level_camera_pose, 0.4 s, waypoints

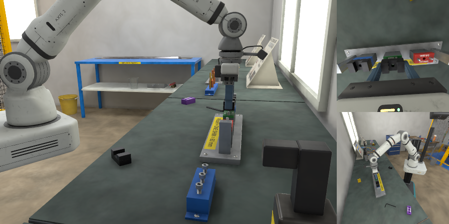R 179 214 854, 0 100 0, -25 0 -97, 60. Base. Camera 323, -1 27 96, 100 2 0
R545553463500600500475500403060 B500500500

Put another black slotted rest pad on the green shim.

R545557463499600500475500403049
